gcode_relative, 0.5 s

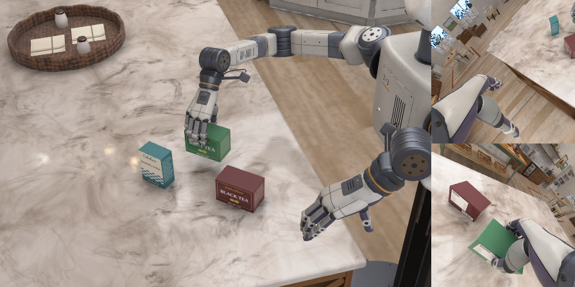R 580 -234 1026, 0 0 -100, 61 79 0, 61, tips 16 10 125, 21 87 126, 4 86 125, -12 84 122, -27 83 109. L 460 401 1251, 0 0 -100, -96 29 0, 96, tips 15 12 123, 21 -106 124, 4 -106 125, -13 -107 122, -28 -104 102. Camera 833 1087 2072, -16 -76 -63, -97 24 -4

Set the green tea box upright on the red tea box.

T1 G91 G1 X-0.3 Y1.2 Z17.5 A0.0 B0.0 C0.0 S46.7
T1 M100 (thumb) -2.9 -10.7 3.5
T1 M100 (index) -0.3 6.0 0.8
T1 M100 (middle) -0.5 2.5 0.8
